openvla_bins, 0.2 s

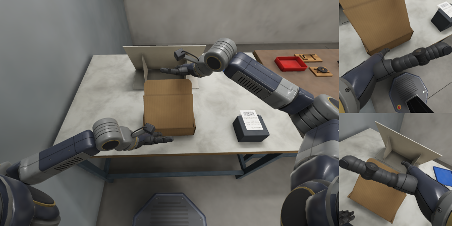R 42 -105 613, -32 67 68, -14 -74 66, 96, tips 122 1 31, 27 143 97, 4 153 102, -18 145 97, -40 123 85. L -50 163 570, 42 81 41, -12 50 -86, 96, tips 122 -2 32, 27 -143 97, 4 -153 102, -17 -145 97, -40 -123 85. Base. Head 0 55. Camera 1461, 0 -57 -82

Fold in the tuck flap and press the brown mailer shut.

104 134 132 140 117 98 255 128 128 128 128 128 128 128 128 128 128 128 128 128 128 128 146 129 141 135 147 156 254 128 128 128 128 128 128 128 128 128 128 128 128 128 128 128 128 128 128 128 128
